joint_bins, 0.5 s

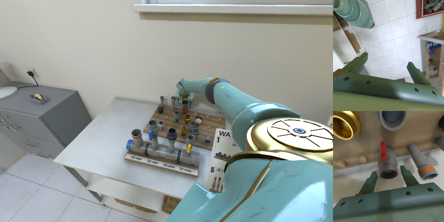R joints 76 52 -106 34 -111 54 -136, 525 -680 97, 20 -43 -88, 90 43 -1, 64. L joints 125 10 63 92 7 136 15, 213 580 529, 0 0 -100, 0 100 0, 110. Torso joints 395. Base. Head -46 40. Camera 107 -61 642, 53 -55 -64, -72 -70 0

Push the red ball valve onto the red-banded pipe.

128 128 128 128 128 128 128 57 128 128 128 128 128 128 128 255 128 128 128 128 128 128
